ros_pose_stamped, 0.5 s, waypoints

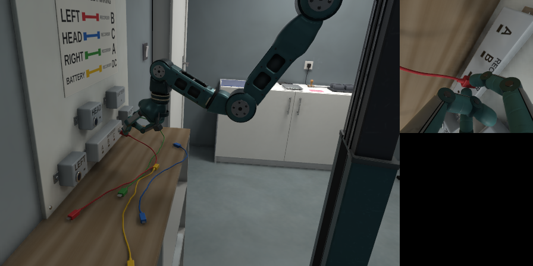R 603 54 96, 69 13 -72, 70 13 70, 24, tips 0 30 106, 12 7 149, -15 8 150. Base. Camera 128 901 455, 25 -91 -35, -96 -28 6
pose: {position: {x: 0.6035, y: 0.0545, z: 0.0962}, orientation: {x: 0.591, y: 0.713, z: 0.289, w: 0.243}}
gripper: {position: 0.0242}
thumb: {thumb_x: 0.0000, thumb_y: 0.0300, thumb_z: 0.1061}
index: {index_x: 0.0124, index_y: 0.0071, index_z: 0.1485}
middle: {middle_x: -0.0146, middle_y: 0.0084, middle_z: 0.1500}
base: {forward: 0.0000, left: 0.0000, turn_left: 0.000}

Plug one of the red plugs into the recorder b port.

pose: {position: {x: 0.6020, y: 0.0662, z: 0.0862}, orientation: {x: 0.577, y: 0.729, z: 0.289, w: 0.227}}
gripper: {position: 0.0092}
thumb: {thumb_x: 0.0000, thumb_y: 0.0299, thumb_z: 0.1062}
index: {index_x: -0.0007, index_y: -0.0008, index_z: 0.1405}
middle: {middle_x: -0.0004, middle_y: -0.0001, middle_z: 0.1414}
base: {forward: 0.0002, left: 0.0000, turn_left: 0.001}
